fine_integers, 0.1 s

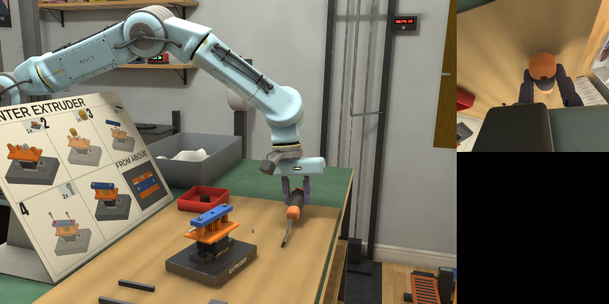R 742 37 47, 13 -9 -99, 99 -1 13, 31. Base. Camera 907 -843 361, -32 92 -23, 94 33 0
74180,3661,4696,21222,20976,401,3139,0,0,0

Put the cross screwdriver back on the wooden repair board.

74432,3949,2977,21581,21327,1193,24,1,-3,-2
